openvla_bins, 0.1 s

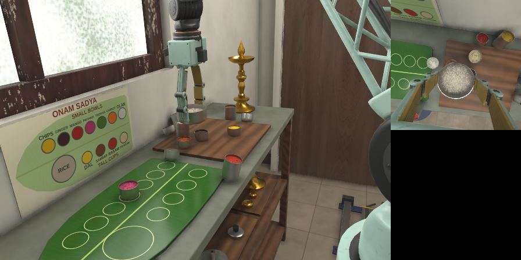R -12 -67 1088, 6 93 36, 45 -34 83, 102. Base. Camera 456, -5 -94 -34

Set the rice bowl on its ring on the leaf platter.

123 136 111 128 128 128 134 128 128 128
